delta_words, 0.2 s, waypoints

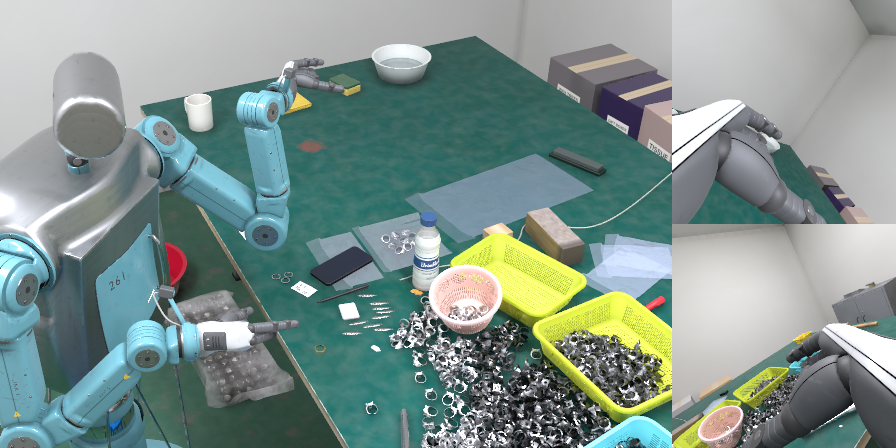R -133 1030 1183, 64 26 72, 76 -24 -60, 69, tips 15 -11 123, 16 104 124, 6 44 74. L -28 812 1727, 90 18 40, 38 13 -91, 69, tips 15 11 123, 16 -102 124, 6 -43 75. Camera 1311, -1 57 82, 100 1 0

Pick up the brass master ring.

R right 10 down 33 away 36 tipnear 13 ccw 6 tipright 1 close 28t500519494i500478488m500500500 L right 64 down 58 near 52 tipaway 3 cw 19 tipleft 8 close 29t500480494i500523485m500500499
